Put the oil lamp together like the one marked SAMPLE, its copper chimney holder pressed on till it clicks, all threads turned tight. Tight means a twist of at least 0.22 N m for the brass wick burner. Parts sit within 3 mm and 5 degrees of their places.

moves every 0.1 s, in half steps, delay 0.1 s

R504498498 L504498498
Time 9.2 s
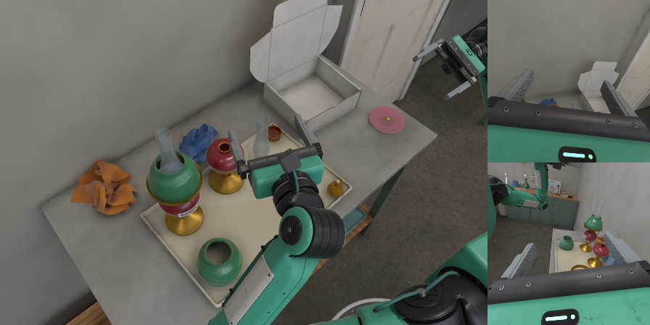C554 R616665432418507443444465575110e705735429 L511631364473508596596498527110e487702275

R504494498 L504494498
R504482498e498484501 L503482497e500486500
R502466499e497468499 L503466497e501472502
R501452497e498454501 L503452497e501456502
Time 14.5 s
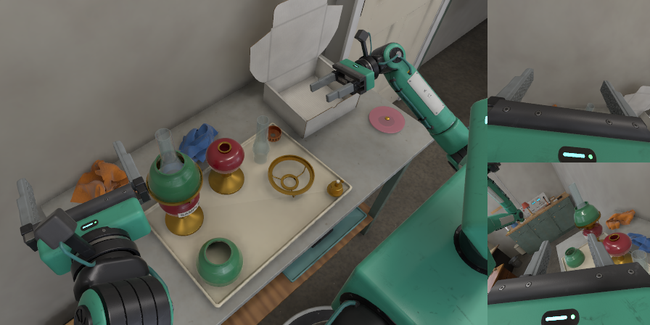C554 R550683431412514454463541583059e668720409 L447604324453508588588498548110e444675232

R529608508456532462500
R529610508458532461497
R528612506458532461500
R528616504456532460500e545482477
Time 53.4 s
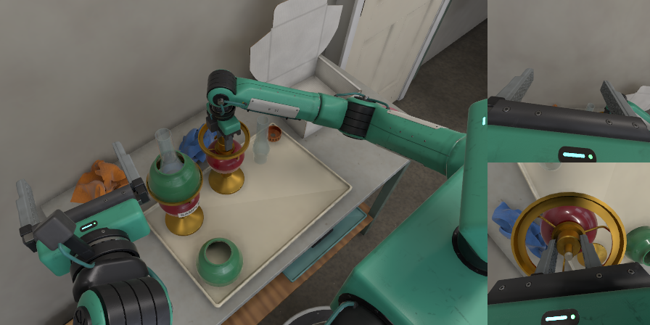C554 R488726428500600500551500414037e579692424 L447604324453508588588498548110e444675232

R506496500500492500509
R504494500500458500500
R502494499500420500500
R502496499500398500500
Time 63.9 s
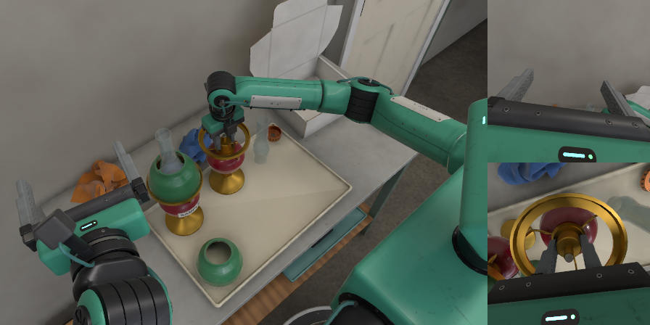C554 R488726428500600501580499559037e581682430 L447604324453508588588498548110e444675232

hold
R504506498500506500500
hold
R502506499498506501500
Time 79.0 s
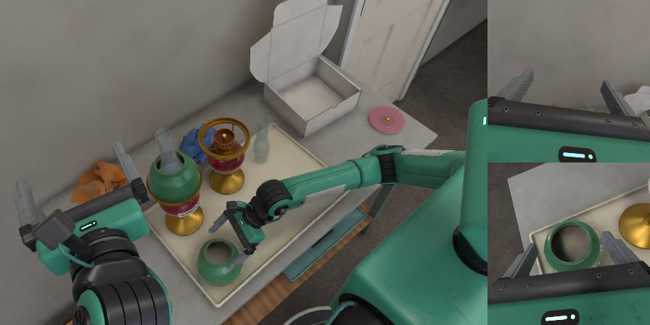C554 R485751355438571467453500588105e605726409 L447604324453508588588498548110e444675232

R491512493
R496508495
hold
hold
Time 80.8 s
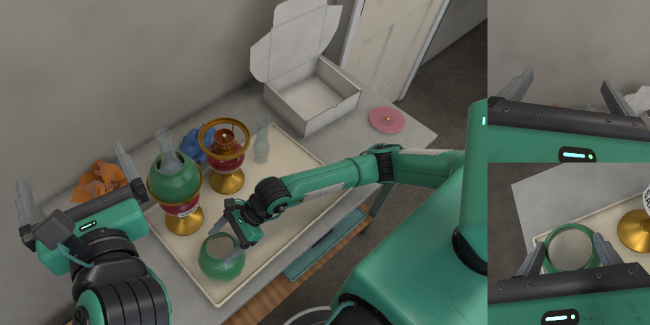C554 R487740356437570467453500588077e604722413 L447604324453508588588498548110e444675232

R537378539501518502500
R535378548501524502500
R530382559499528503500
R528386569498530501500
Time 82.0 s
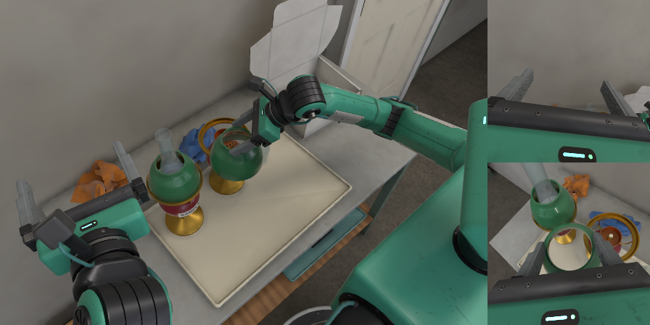C554 R494685407430571508511500599077e604698432 L447604324453508588588498548110e444675232

R472512600501520502500
R478520578501514502500
R485520549500508500500
R493518526
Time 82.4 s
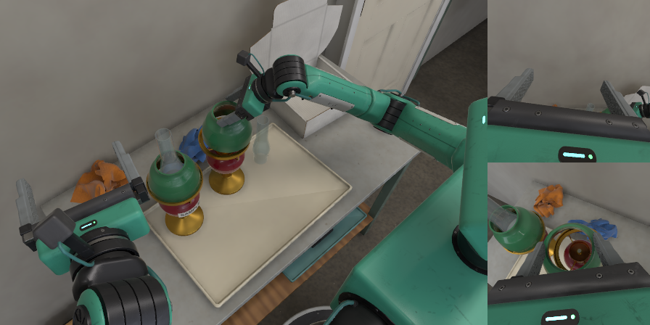C554 R487688427431570516523500597077e604698433 L447604324453508588588498548110e444675232

hold
R503502501
hold
hold
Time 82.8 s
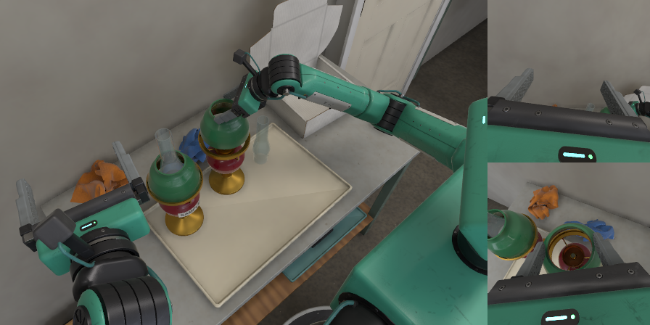C554 R486690429431571517524500597077e604698433 L447604324453508588588498548110e444675232

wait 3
R503496497
hold
R504496498
hold
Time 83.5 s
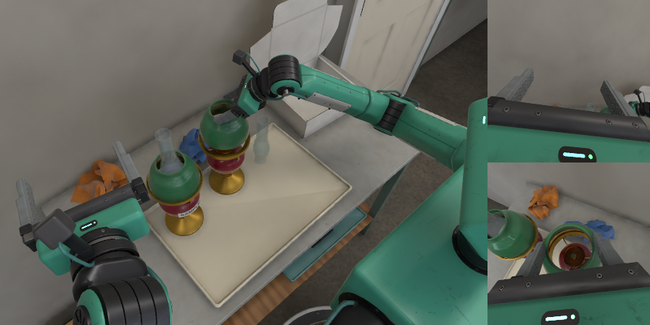C554 R486690428431571517524500597077e604698433 L447604324453508588588498548110e444675232

R504498500
R502506499
R501514497
R501522497
R501528497
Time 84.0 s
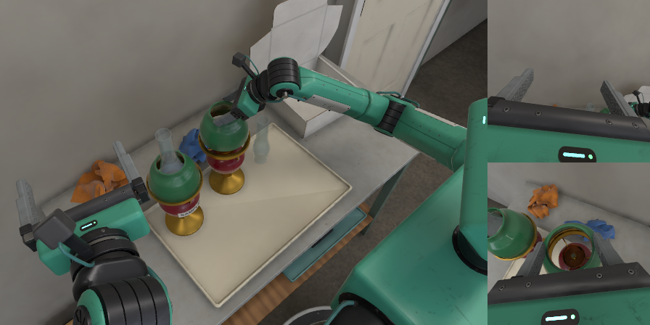C554 R486693428431571517524500597077e605699432 L447604324453508588588498548110e444675232

R504528498e504522488
R504522500e504520490
R504514498e504512494
R504508498
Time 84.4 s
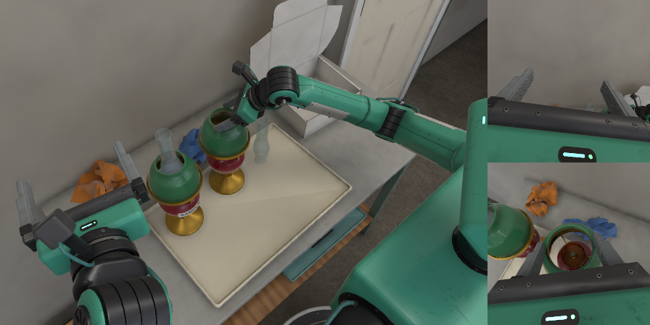C554 R486699428431571517524500597077e606703430 L447604324453508588588498548110e444675232

R504502498
hold
hold
R504498500500500500500
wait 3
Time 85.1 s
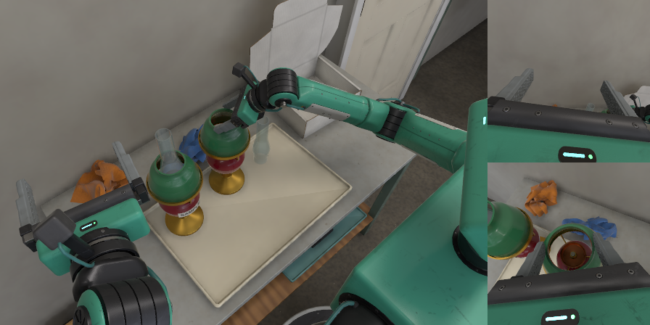C554 R486699428431570517524499597077e606703430 L447604324453508588588498548110e444675232

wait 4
R504496498500500500523
R504500498
R503502501
R503502501498502501500
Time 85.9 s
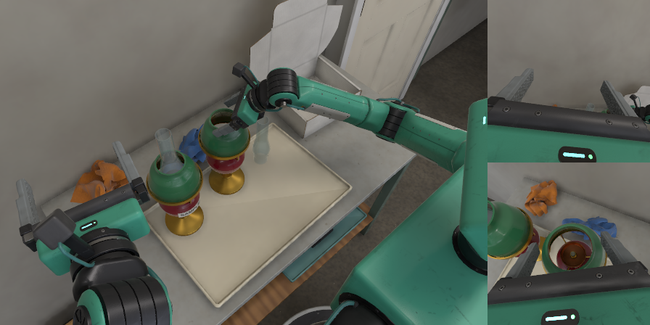C554 R486699428431570517524499597100e606703430 L447604324453508588588498548110e444675232

hold
hold
hold
R508494499
R516486496
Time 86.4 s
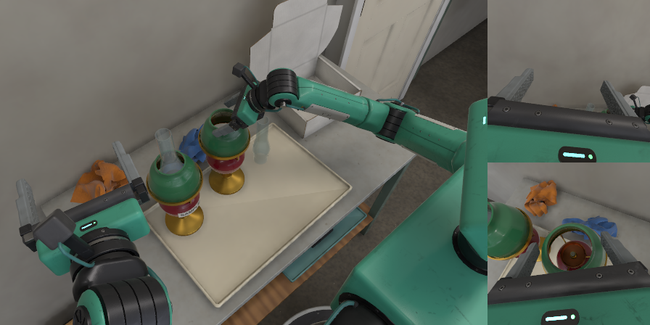C554 R486699428431570517524500597100e606703430 L447604324453508588588498548110e444675232

R535480495
R559478496500502500490
R585490502500508500500
R605508514499512498482
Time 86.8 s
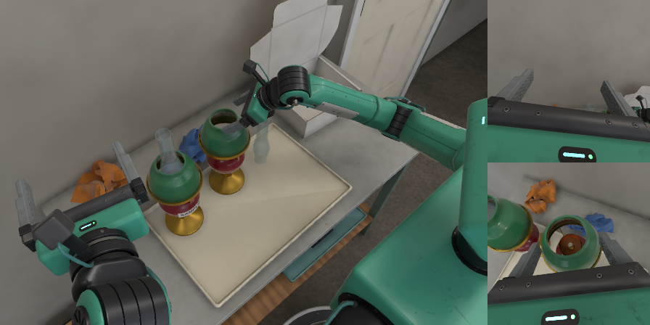C554 R497696428431570519527500596090e614703432 L447604324453508588588498548110e444675232

R611532528499514498500
R605552540498516496496
R588566546498516496500
R572574549499516498500
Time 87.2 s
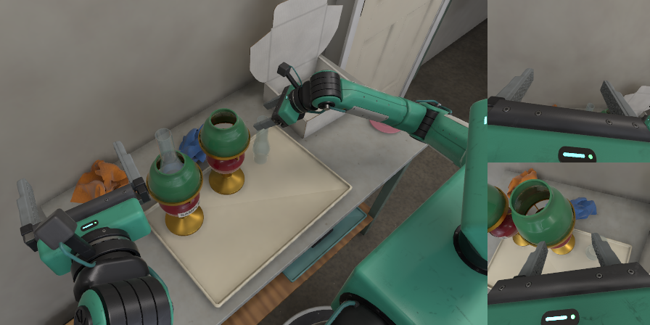C554 R517706435435572526537500593072e636706431 L447604324453508588588498548110e444675232

R552572548499514498500
R536564541501510497500
R519546531501506497500
R508532519
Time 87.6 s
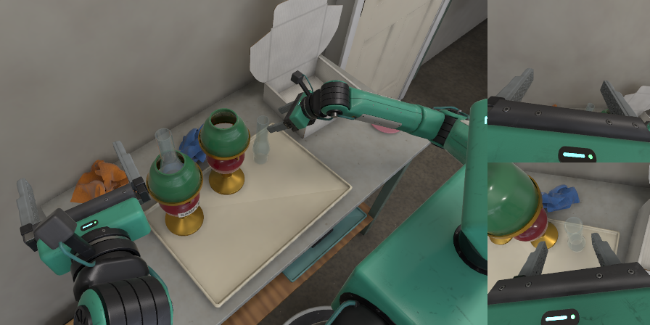C554 R525719444438573531544500590072e647709428 L447604324453508588588498548110e444675232

R502514510500502500500
hold
hold
R502500499
R493510503
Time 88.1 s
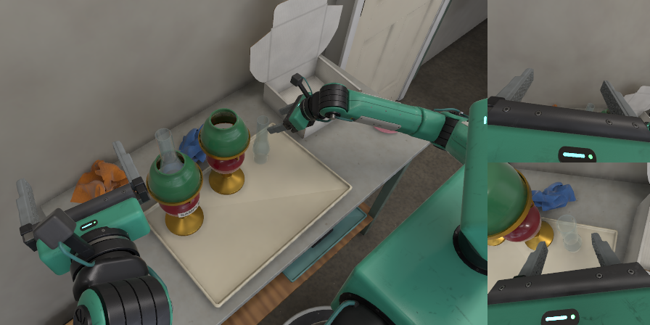C554 R525721445439573531545500589072e648709427 L447604324453508588588498548110e444675232

R481522508
R469532513
R464538517
R466540518
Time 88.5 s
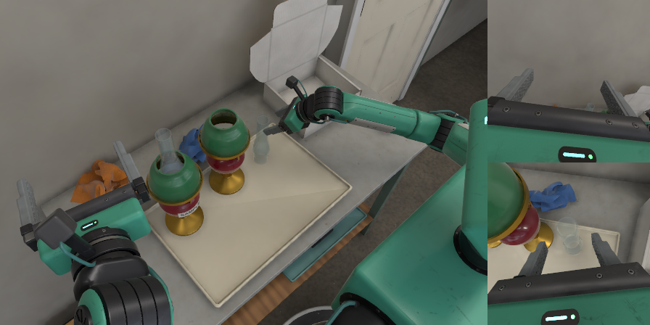C554 R520726447439573531545500589072e643712426 L447604324453508588588498548110e444675232

R472536516
R477528512
R484520509
R491512506
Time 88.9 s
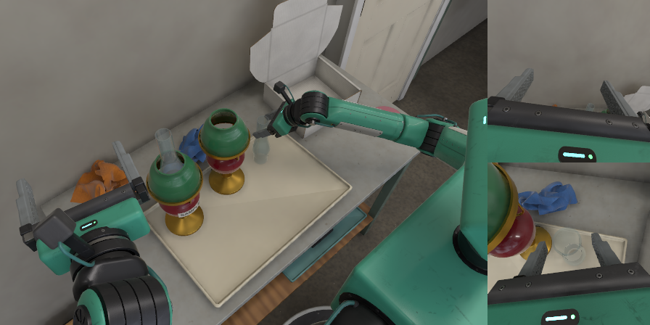C554 R514734450439573531545500589072e638714425 L447604324453508588588498548110e444675232

R495506504
R498502501
hold
hold
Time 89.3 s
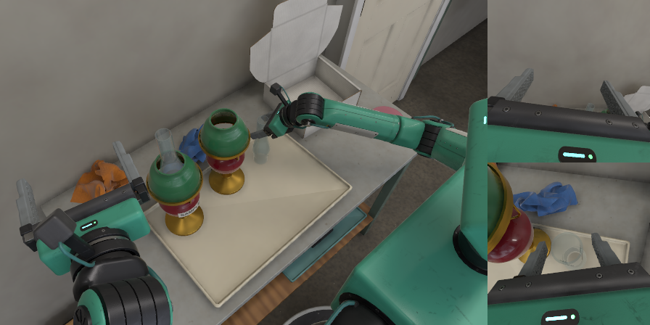C554 R512735451439573531545500589072e637715425 L447604324453508588588498548110e444675232

R504498498500500500462
hold
hold
hold
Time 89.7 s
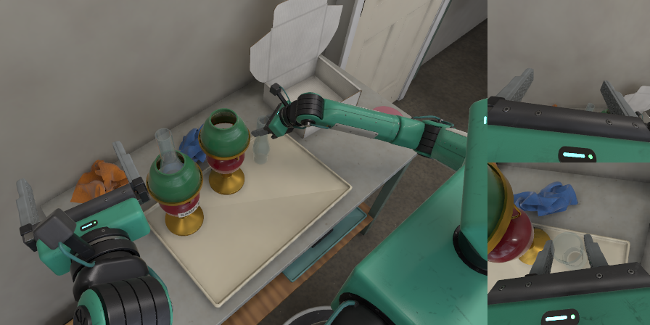C554 R512735451439573531545500589038e637715425 L447604324453508588588498548110e444675232

hold
hold
R503498501500500500495
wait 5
R502486499
R504472498
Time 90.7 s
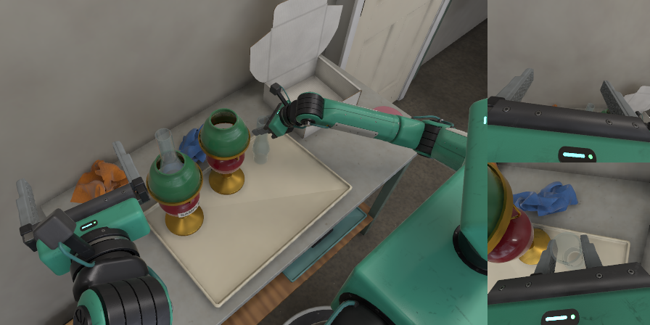C554 R512735451439573531545500589038e637714425 L447604324453508588588498548110e444675232

R503446503501498502500
R504422505501496502500
R505398507500494500500
R503384507500492500500
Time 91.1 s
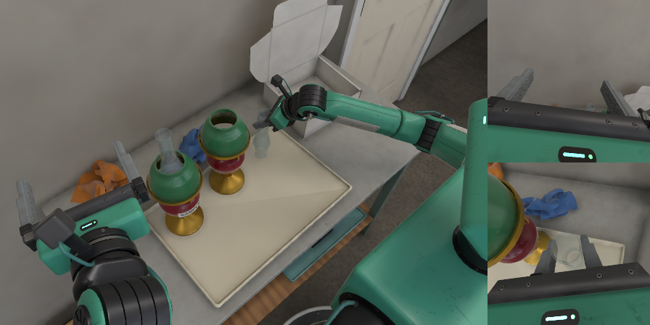C554 R513723452438573530543500590038e635709429 L447604324453508588588498548110e444675232

R500376506500492500500
R497376503500492500500
R493376499500490500500
R491374495501490502500
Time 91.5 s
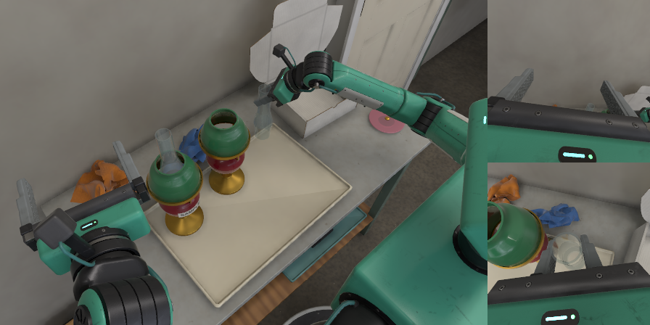C554 R512698453437573526538499593038e629698437 L447604324453508588588498548110e444675232

R487374490499490503500
R481378486498490501500
R473380481500490500500
R465384471501490502500
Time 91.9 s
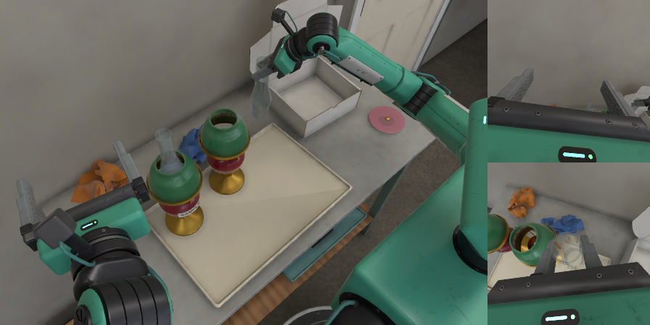C554 R508673451435573521531500595038e618685442 L447604324453508588588498548110e444675232

R454396456501490502500
R442410443501492502500
R432444433
R429474427500496500500
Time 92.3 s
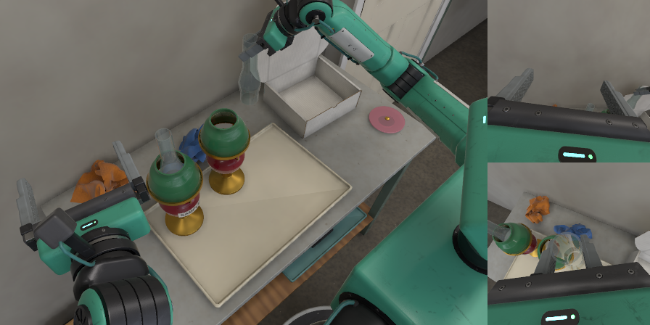C554 R498653442433573517525500597038e602673442 L447604324453508588588498548110e444675232

R437502435e433498478
R454516450e450510479
R475522469
R491516482
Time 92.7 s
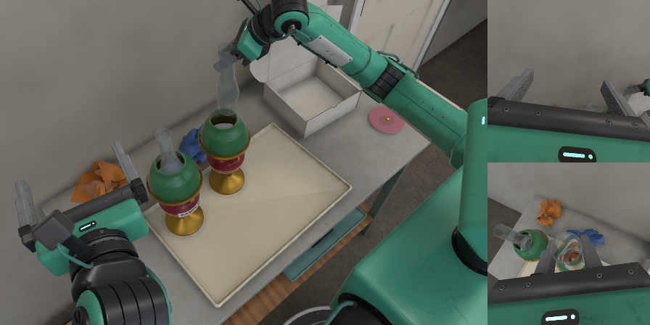C554 R485654429434573516524500597038e591674438 L447604324453508588588498548110e444675232

R500506494
hold
R504498498
hold
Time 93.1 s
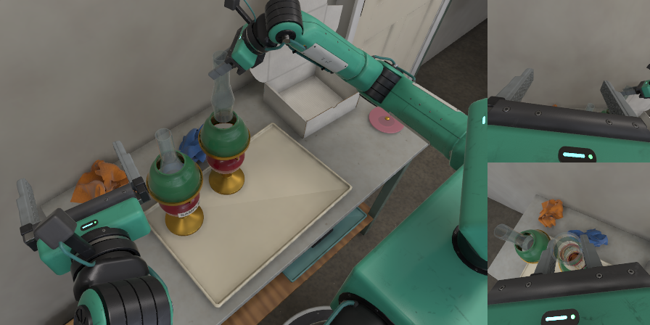C554 R484656428433573516524500597038e591675438 L447604324453508588588498548110e444675232

R504500498
R504508500
R505520502
R503536503
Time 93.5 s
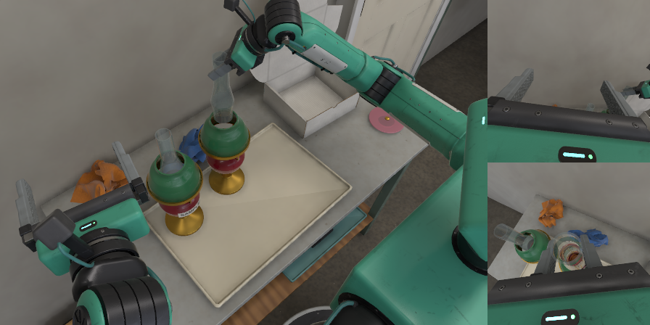C554 R484658428433573516524500597038e591676438 L447604324453508588588498548110e444675232

R503552501
R504562498
R504568500
R504562500
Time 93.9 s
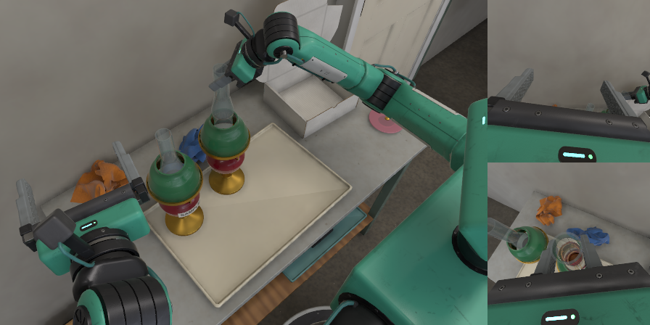C554 R484669428433573516524500597038e595684437 L447604324453508588588498548110e444675232

R504556498
R506542498
R504530500
R504518500
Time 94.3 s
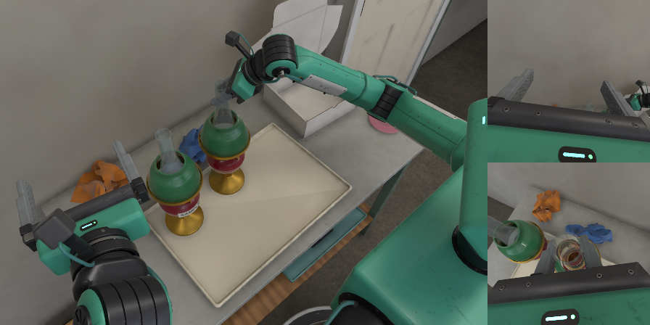C554 R484680428433573516523500597038e599689436 L447604324453508588588498548110e444675232

R504512498
R504506498
hold
hold
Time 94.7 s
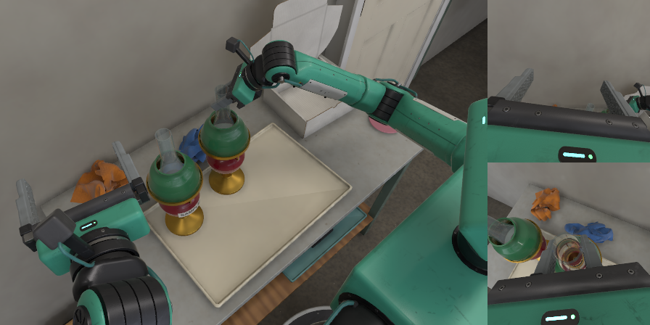C554 R484682428433573516523500597038e599690436 L447604324453508588588498548110e444675232

R503500501500500500537
hold
hold
R504498498
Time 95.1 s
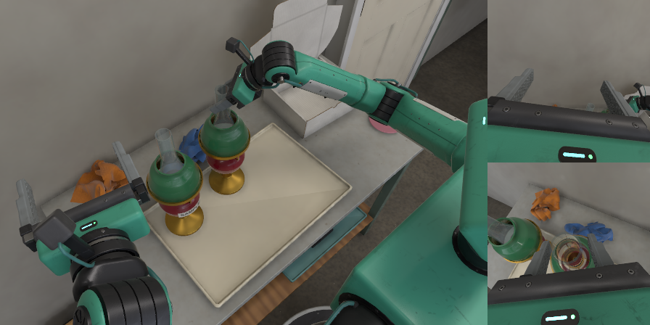C554 R484683429433573516523500597075e599690435 L447604324453508588588498548110e444675232

hold
hold
R510494498
R520488496
R537478491
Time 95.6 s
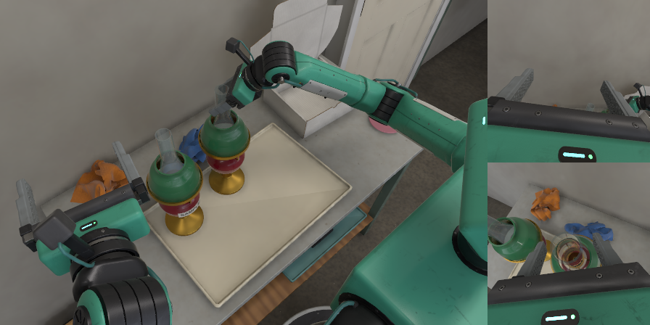C554 R485682428433573516523500597075e600690436 L447604324453508588588498548110e444675232

R555466486
R572456481e532494511
R582450478
R582452478
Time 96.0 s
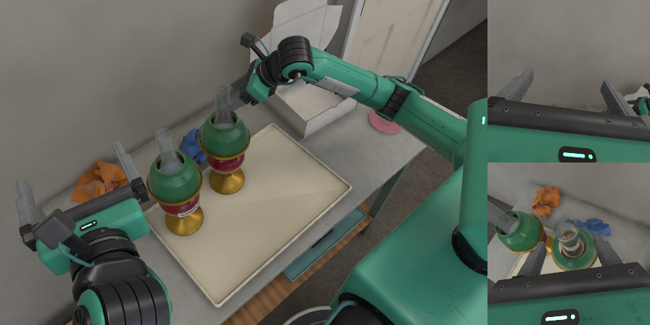C554 R496675425433572516524500597075e607689438 L447604324453508588588498548110e444675232

R570458482
R555466486
R539476490
R526486494
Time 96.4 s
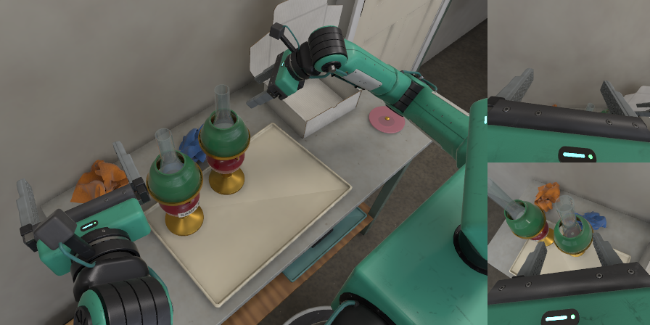C554 R509667422433572516524500597075e613686441 L447604324453508588588498548110e444675232

hold
hold
hold
hold
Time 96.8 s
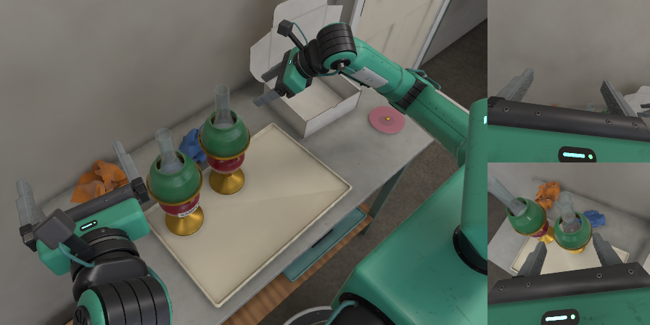C554 R511667422433573516524500597075e614686441 L447604324453508588588498548110e444675232

hold
hold
hold
hold
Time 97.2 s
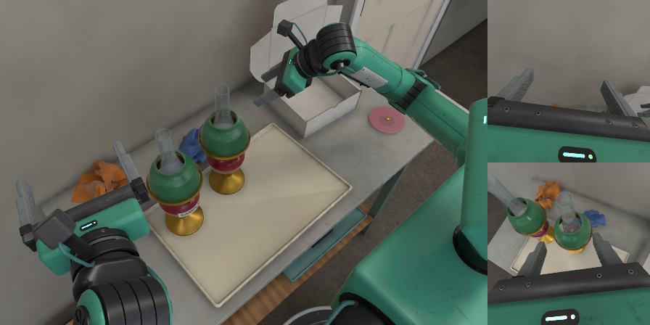C554 R511667422433573516523500597075e614686441 L447604324453508588588498548110e444675232

hold
hold
hold
hold
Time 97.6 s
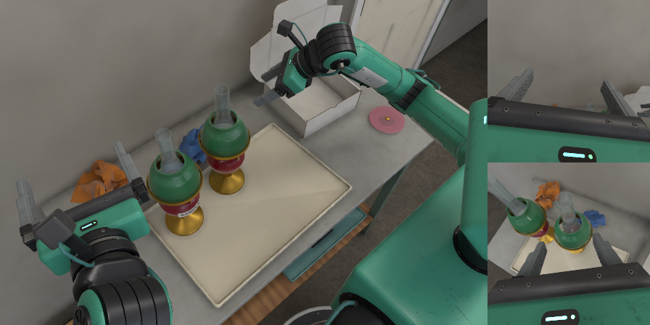C554 R511667422433573516523500597075e614686441 L447604324453508588588498548110e444675232

done
